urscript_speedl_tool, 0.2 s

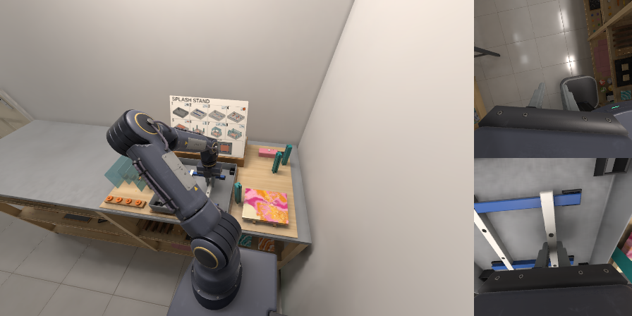R -131 670 446, -3 97 -24, 99 0 -14, 15. L -445 470 -337, -23 97 11, 43 0 90, 32. Base. Head -80 47. Camera 731, 0 73 68, 100 0 0

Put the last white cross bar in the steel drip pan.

speedl(in_tool([0.005, 0.001, 0.002, 0.00, 0.00, 0.00]), a=5) # right
rq_move(254) # right
speedl(in_tool([0.000, 0.000, 0.000, 0.00, 0.00, 0.00]), a=5) # left
rq_move(181) # left
set_base([0.000, 0.000, 0.00])
set_head([0.00, 0.00])
